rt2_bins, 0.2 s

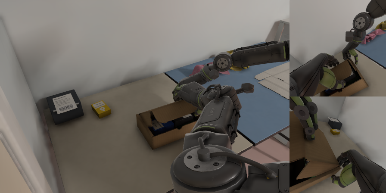R 657 -144 49, -2 25 -97, 93 36 7, 41, tips 15 19 124, 21 75 126, 4 75 125, -12 75 122, -28 77 110. L 570 -45 141, 29 -24 -92, -86 35 -36, 58, tips 15 -14 126, 21 -86 126, 4 -88 125, -12 -93 122, -28 -90 109. Base. Camera 273 494 616, 56 -59 -59, -74 -67 -3

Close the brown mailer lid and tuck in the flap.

0 128 128 128 128 128 128 148 128 128 128 128 128 128 128 128 128 128 128 128 128 128 128 129 127 132 134 145 128 149 128 123 126 128 132 127 128 131 127 128 128 128 128 131 128 128 128 128
